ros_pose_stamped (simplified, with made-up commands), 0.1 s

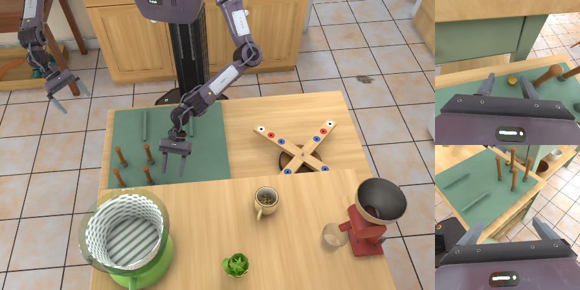R 529 -274 189, 31 64 -71, 92 -38 6, 110. L 708 170 100, 75 1 -66, 1 -100 0, 56. Camera 1347 530 1268, -55 -16 -82, -23 97 -3
right_pose: {position: {x: 0.5285, y: -0.2736, z: 0.1893}, orientation: {x: -0.761, y: -0.524, z: -0.334, w: 0.188}}
right_gripper: {position: 0.1100}
left_pose: {position: {x: 0.7082, y: 0.1702, z: 0.0997}, orientation: {x: -0.912, y: -0.004, z: -0.411, w: 0.002}}
left_gripper: {position: 0.0556}

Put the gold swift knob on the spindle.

right_pose: {position: {x: 0.5284, y: -0.2734, z: 0.1894}, orientation: {x: -0.761, y: -0.524, z: -0.334, w: 0.188}}
left_pose: {position: {x: 0.7187, y: 0.1518, z: 0.0839}, orientation: {x: -0.913, y: 0.017, z: -0.407, w: -0.005}}
